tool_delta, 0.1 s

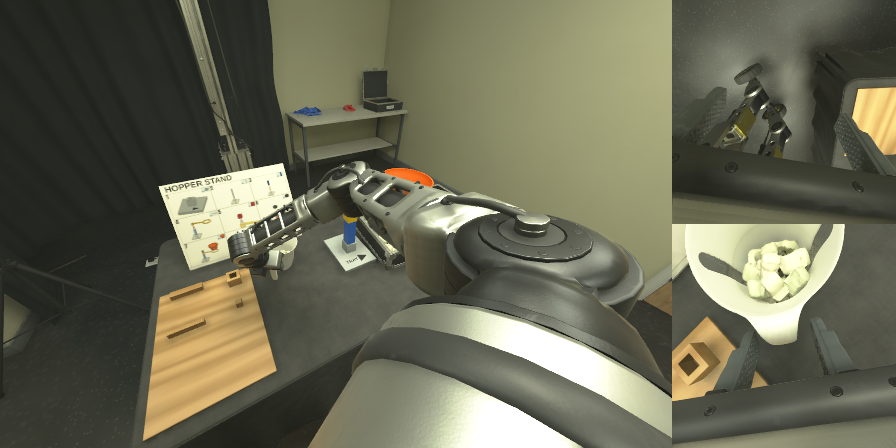R -203 536 476, 4 86 50, 100 0 -7, 53. L -376 312 -145, 0 100 0, -20 0 98, 110. Base. Camera 618, 0 61 79, 100 0 0

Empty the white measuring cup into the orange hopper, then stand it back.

R496500517500500500500 L500500500 B500500500
